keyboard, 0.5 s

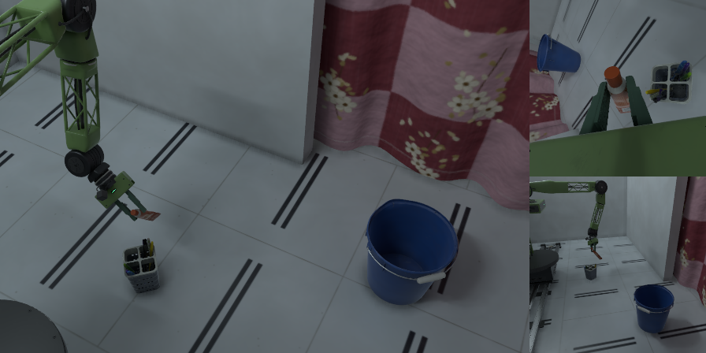R -388 1295 998, 66 62 -42, -75 46 -48, 27. Base. Camera 1615, 0 74 67, 100 0 0

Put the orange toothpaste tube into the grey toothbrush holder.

> d1 f2 s41 k23 q18 j4 x7
